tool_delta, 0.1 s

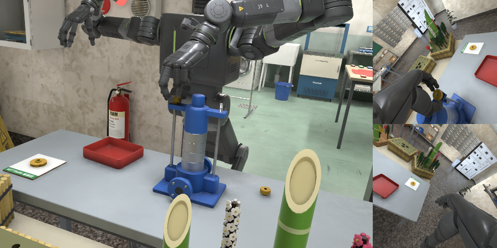R -376 132 1250, 0 100 0, -50 0 -86, 96, tips 15 -12 123, 21 106 124, 4 106 125, -13 107 122, -28 104 102. L -11 198 830, 1 100 0, 77 0 63, 30, tips 15 -24 124, 24 -69 126, 6 -70 125, -10 -40 63, -22 -39 57. Base. Camera 455, 2 31 95, 100 -7 0

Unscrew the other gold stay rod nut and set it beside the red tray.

R500500500500500500500 L499500500501501545499t500500500i500500500m500500500r500500502l501500502 B500500500
